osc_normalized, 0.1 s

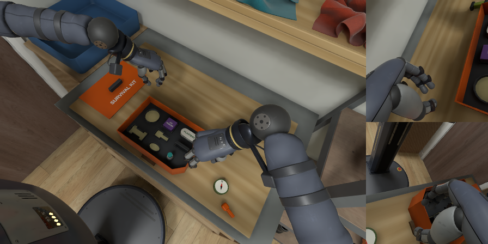R 412 -199 137, 1 0 -100, -65 76 0, 40, tips 15 19 124, 24 75 125, 7 75 125, -10 40 66, -22 39 60. L 555 95 131, 0 0 -100, -72 70 0, 16, tips 14 -31 124, 24 -62 125, 6 -62 126, -10 -40 66, -21 -39 59. Base. Camera 254 -207 642, 40 22 -89, 56 -83 4

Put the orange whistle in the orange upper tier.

[-0.039, -0.108, -0.002, -0.005, -0.005, 0.121, 0.15, 0.000, 0.000, 0.000, 0.000, 0.000, 0.000, 0.000, 0.000, 0.000, 0.000, 0.000, 0.000, 0.000, 0.000, 0.000, 0.000, 0.000, 0.000, 0.000, 0.000, 0.000, 0.66, 0.000, 0.000, 0.000, 0.000, 0.000, 0.000, 0.000, 0.000, 0.000, 0.000, 0.000, 0.000, 0.000, 0.000, 0.000, 0.000, 0.000, 0.000]
